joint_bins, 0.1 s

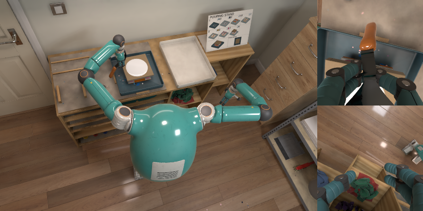R joints 120 126 -124 116 93 -65 -125, 303 -528 39, 1 1 -100, -71 70 0, 48, tips 0 -33 145, 12 32 146, -12 32 146. L joints 96 64 -56 89 -88 103 70, 544 239 166, -3 0 -100, 92 39 -3, 0, tips 0 0 141, 12 -3 144, -12 -3 144. Torso joints 425. Base. Camera -438 237 1476, 44 -16 -88, -11 -99 13

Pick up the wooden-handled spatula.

128 128 128 128 128 128 128 97 128 128 128 128 128 128 128 128 128 126 131 129 127 128 127 142 0 128 127 128 128 128 128 128 128 128 128 128 128 128
